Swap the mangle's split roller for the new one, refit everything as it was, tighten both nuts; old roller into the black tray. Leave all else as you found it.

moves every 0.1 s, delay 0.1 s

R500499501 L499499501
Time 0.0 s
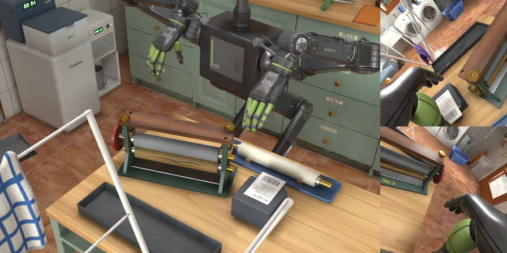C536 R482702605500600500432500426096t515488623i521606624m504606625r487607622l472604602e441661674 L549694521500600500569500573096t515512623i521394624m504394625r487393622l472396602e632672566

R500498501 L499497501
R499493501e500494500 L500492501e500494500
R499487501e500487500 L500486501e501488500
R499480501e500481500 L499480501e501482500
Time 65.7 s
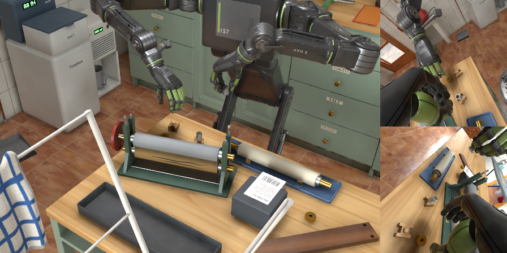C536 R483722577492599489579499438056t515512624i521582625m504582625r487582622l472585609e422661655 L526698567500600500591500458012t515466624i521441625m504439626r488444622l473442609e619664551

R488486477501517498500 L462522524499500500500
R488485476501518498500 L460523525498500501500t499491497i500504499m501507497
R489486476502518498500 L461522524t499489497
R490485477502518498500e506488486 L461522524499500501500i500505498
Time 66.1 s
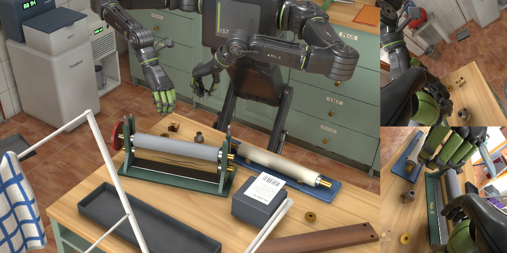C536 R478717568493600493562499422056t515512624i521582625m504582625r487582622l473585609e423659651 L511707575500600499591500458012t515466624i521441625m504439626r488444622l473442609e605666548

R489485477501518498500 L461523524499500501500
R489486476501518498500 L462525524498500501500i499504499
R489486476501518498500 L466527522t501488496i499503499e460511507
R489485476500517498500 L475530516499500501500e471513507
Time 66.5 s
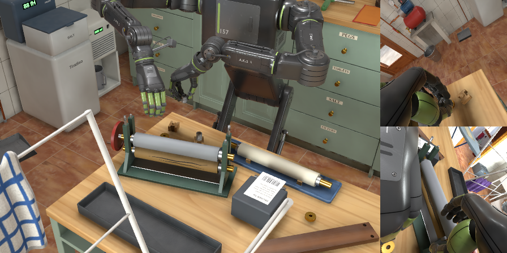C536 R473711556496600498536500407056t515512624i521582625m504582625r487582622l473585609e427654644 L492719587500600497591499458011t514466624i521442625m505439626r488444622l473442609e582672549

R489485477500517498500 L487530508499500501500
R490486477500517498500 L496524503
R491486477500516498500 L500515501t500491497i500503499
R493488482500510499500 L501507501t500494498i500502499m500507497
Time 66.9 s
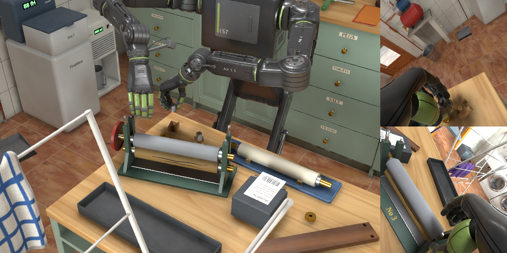C536 R468706547499600500514500401056t515512624i521582625m504582625r487582622l473585609e430652639 L486730590499600497591499458011t515466624i521442625m505438626r488444622l473442609e577677551

R495491488500505500500 L501501501499500501500
R497495494 L501499501t501493498m500506497
Lt501492498i500501500
R501499501
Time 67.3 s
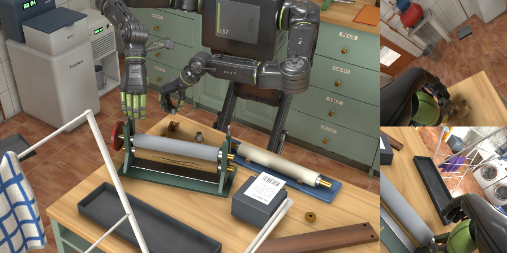C536 R465702541500600500504500400056t515512624i521582625m504582625r487582622l473585609e432650635 L486732590498600496591500458012t515467624i521442624m504439625r488444622l473442609e577678551

hold
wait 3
R502499501
hold
hold
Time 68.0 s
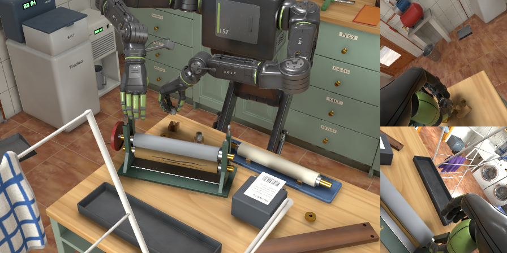C536 R465702541500600500504500400056t515512624i521582625m504582625r487582622l473585609e432651635 L486732590498600496591500458012t515467624i521441625m504439625r488444622l473442609e578678551

hold
L501500500501500500500
L501502500
L502504501501500499500
L502505501
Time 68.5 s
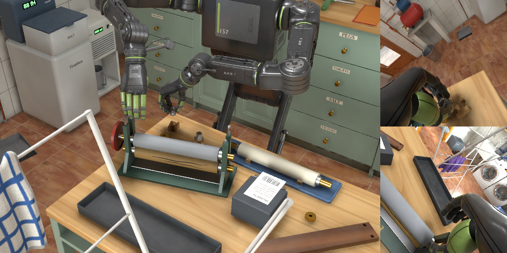C536 R465702541500600500504500400056t515512624i521582625m504582625r487582622l473585609e432651635 L486733590499600497591500458012t515467624i521441625m504439625r488444622l473442609e578678551

L501505501501500499500
L501505501501500499500
L501505501
L501505501
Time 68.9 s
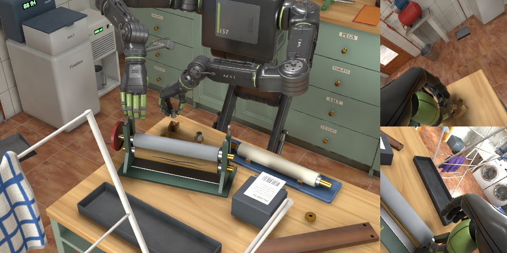C536 R465702541500600500504500400056t515512624i521582625m504582625r487582622l473585609e432651635 L486736590500600498591499458012t515467624i521441625m504439625r488444622l473442609e577680552

L501505501
L502504501
L501504500
L501504500
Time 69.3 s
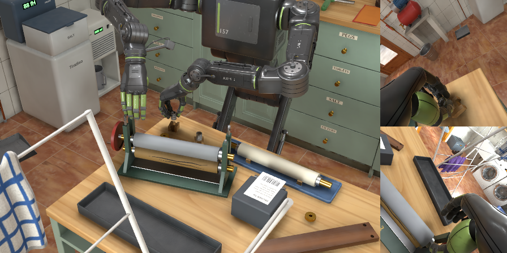C536 R465702541500600500504500400056t515512624i521582625m504582625r487582622l473585609e432651635 L486738590500600498591499458012t515467624i521441625m504439625r488444622l473442609e577682552

L501504501
L501504501
L501504500
L501504500
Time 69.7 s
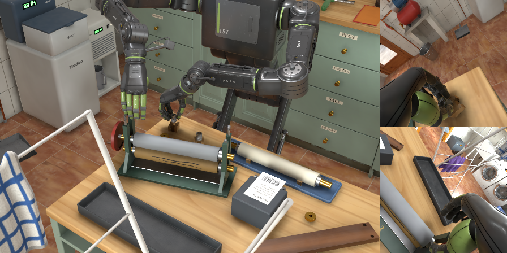C536 R465702541500600500504500400056t515512624i521582625m504582625r487582622l473585609e432651635 L486740590500600498591499458012t515467624i521441625m504439625r488444622l473442609e577683552

L501503501t499493498i500503499
L501503501
L501503501
L502503500
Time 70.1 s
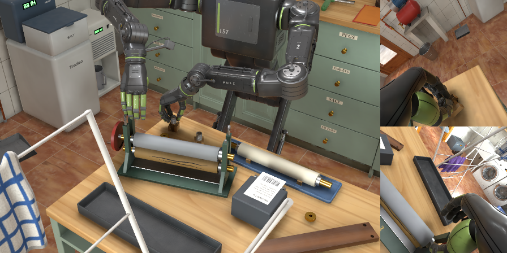C536 R465702541500600500504500400056t515512624i521582625m504582625r487582622l473585609e432651635 L486742590500600498591499458012t515467624i521442624m504439625r488444622l473442609e577684552

hold
L501500500
hold
hold
Lt500495499i500501500m500503499
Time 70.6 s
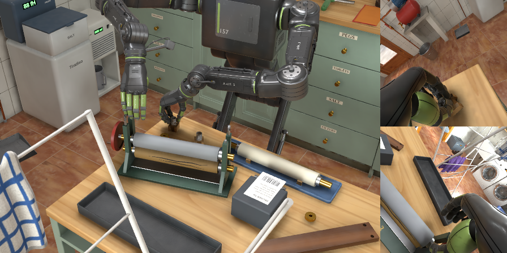C536 R465702541500600500504500400056t515512624i521582625m504582625r487582622l473585609e432651635 L486743590500600498591499458012t515467624i521442624m504439625r488444622l473442609e577685553

Lt500499500m500501500
Lt500501500i500498500m500499500r500498500l500498500
Lt500503500i500496500m500496500r500496500l500496500
Lt500507500i500493500m500493500r500491500l500491500
Lt500508500i500492501m500493500r500490500l500490500
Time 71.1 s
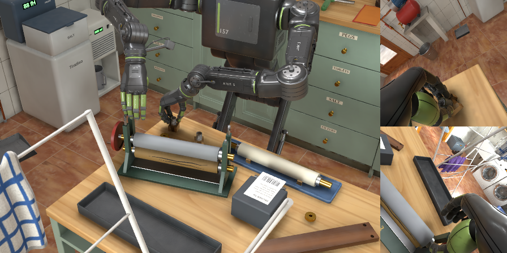C536 R465702541500600500504500400056t515512624i521582625m504582625r487582622l473585609e432651635 L486743590500600498591499458017t515469624i521439625m504436625r488441622l473439609e577685553

Lt500505500m500496500r500491500l500491500
hold
Li500498500
hold
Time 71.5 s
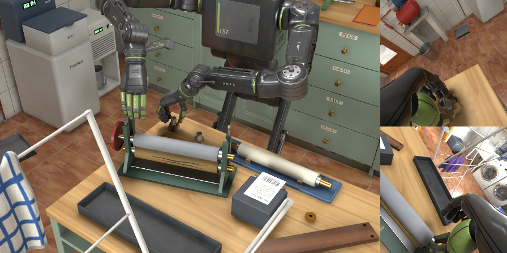C536 R465702541500600500504500400056t515512624i521582625m504582625r487582622l473585609e432651635 L486743590500600498591499458030t515476624i521431625m504431625r487431622l472429609e577685553

hold
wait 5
L501493501
L501486501
L501475500e499485497
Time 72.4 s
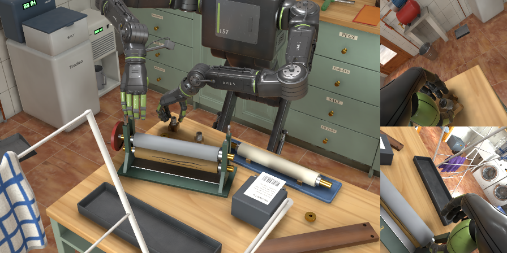C536 R465702541500600500504500400056t515512624i521582625m504582625r487582622l473585609e432651635 L486740590500600498591499458030t515476624i521431625m504431625r487430622l472429609e577683552

L501466498500498500500t500506500i500494500m500494500r500494500l500494500e500480496
L502460492500492500500t500512500i500488500m500488500r500488500l500488500e504476495
L504460483501486500500l500489500e511476494
L505468469501483500500
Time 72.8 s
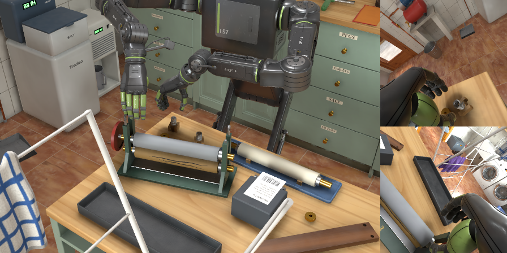C536 R465702541500600500504500400056t515512624i521582625m504582625r487582622l473585609e432651635 L486727587501600498594499465047t515484625i521422626m504422625r487422622l472420609e578676551

L507478459500483500500
L508487452500483501500r500499500
L508493450500484501500
L508495449500485500500
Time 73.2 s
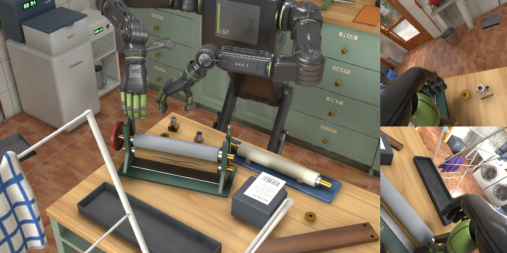C536 R465702541500600500504500400056t515512624i521582625m504582625r487582622l473585609e432651635 L490719566500600499600500493054t515488624i521419625m504419625r487418622l472416609e588670548

L508495449500485500500
R501499501 L508496449500485500500e509496499
R502500501 L508496449499485500500e506494499
R506502499500501499500e503498496 L508495450499485500500
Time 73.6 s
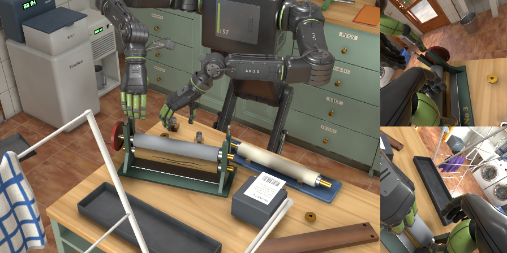C536 R466702541500600500504500400056t515512624i521582625m504582625r487582622l473585609e432651635 L493717544501600500599500515054t515488624i521419625m504419625r487418622l472416609e592668548

R511505497500502498500 L508495450500485500500
R518508492499506495500 L507493449499485501500
R523517491500511492500 L508497450499485500500
R525517490499513490500 L508495449499485500500
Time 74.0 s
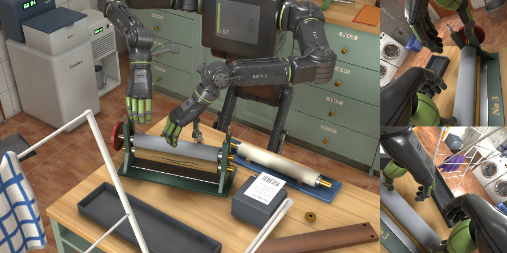C536 R473707538507600500495500400056t515512624i521582625m504582625r487582622l473585609e435652631 L496715521501600500593499537054t515488624i521419625m504419625r487418622l472416609e592667548

R527517490498514490500 L508495451499485501500
R527516490498514490500 L507495455499487501500
R525515491498512491500 L506495461499489500500
R520512493498508494500 L504496472500493500500
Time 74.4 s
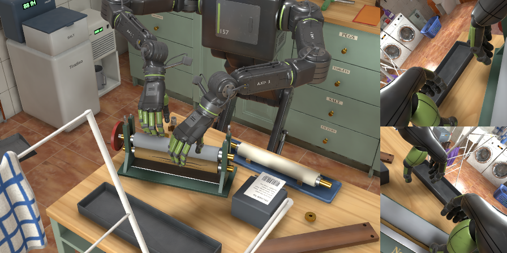C536 R484714533521598495475500403056t515512624i521582625m504582625r487582622l473585609e439657624 L499714501500600500584500555054t515488624i521419625m504419625r487418622l472416609e587667548

R514508496498504497500e507504491 L502497484
R507503499 L501499494
L501499499
L501499501499500500500
